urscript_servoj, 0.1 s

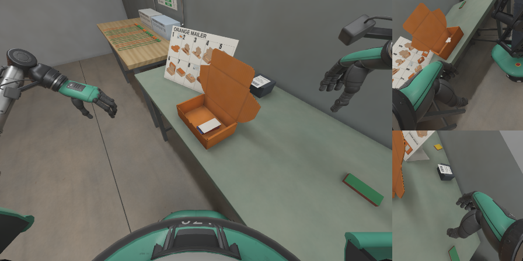R joints 92 92 -67 134 70 -90 53, 395 -356 1122, -3 -12 -99, 96 -28 1, 70, tips 15 4 124, 21 89 126, 4 89 125, -13 90 122, -28 91 108. L joints 40 52 -13 79 92 -103 -75, 470 371 972, -1 -1 -100, -9 100 -1, 70, tips 14 -4 125, 21 -90 126, 4 -89 126, -13 -90 122, -27 -90 109. Torso joints 292. Base. Head 0 48. Camera 112 0 1339, 61 0 -79, 0 -100 0
servoj([1.6134, 1.6093, -1.1646, 2.3369, 1.2218, -1.5686, 0.9236]) # right
rq_move(68) # right
set_thumb([0.015, 0.004, 0.124]) # right
set_index([0.021, 0.089, 0.126]) # right
set_middle([0.004, 0.089, 0.125]) # right
set_ring([-0.013, 0.090, 0.122]) # right
set_little([-0.028, 0.091, 0.108]) # right
servoj([0.6923, 0.9149, -0.2236, 1.3768, 1.6045, -1.7915, -1.3084]) # left
rq_move(69) # left
set_thumb([0.014, -0.004, 0.125]) # left
set_index([0.021, -0.090, 0.126]) # left
set_middle([0.004, -0.089, 0.126]) # left
set_ring([-0.013, -0.090, 0.122]) # left
set_little([-0.027, -0.090, 0.109]) # left
set_torso([0.292])
set_base([0.000, 0.000, 0.0000])
set_head([-0.0007, 0.8367])

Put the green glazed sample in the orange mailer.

servoj([1.6667, 1.8019, -1.3204, 2.3650, 1.1733, -1.4626, 0.9388]) # right
rq_move(67) # right
set_thumb([0.016, 0.004, 0.124]) # right
set_middle([0.004, 0.088, 0.125]) # right
servoj([0.6942, 0.9146, -0.2246, 1.3765, 1.6036, -1.7923, -1.3081]) # left
rq_move(68) # left
set_middle([0.004, -0.089, 0.125]) # left
set_little([-0.028, -0.092, 0.109]) # left
set_base([0.000, 0.000, -0.0001])
